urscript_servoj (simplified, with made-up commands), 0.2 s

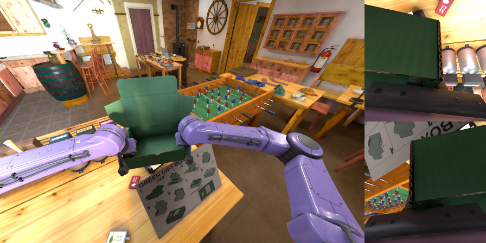R joints 88 42 100 119 -81 -111 110, 514 -104 326, 52 0 -86, 0 100 0, 13. L joints 107 50 81 121 -78 -94 102, 513 146 322, 48 0 -88, -1 100 0, 13. Torso joints 838. Base. Camera 135 -17 766, 77 -15 -63, -19 -98 0
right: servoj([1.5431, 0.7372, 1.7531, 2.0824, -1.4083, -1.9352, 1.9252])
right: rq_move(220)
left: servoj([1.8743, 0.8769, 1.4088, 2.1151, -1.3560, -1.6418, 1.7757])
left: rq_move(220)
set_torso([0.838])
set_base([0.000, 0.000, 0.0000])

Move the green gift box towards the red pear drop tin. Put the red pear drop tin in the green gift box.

right: servoj([1.5419, 0.7427, 1.7621, 2.0793, -1.3885, -1.9273, 1.9111])
right: rq_move(255)
left: servoj([1.8755, 0.8777, 1.4042, 2.1273, -1.3807, -1.6432, 1.7967])
left: rq_move(255)
set_base([0.000, 0.000, 0.1291])
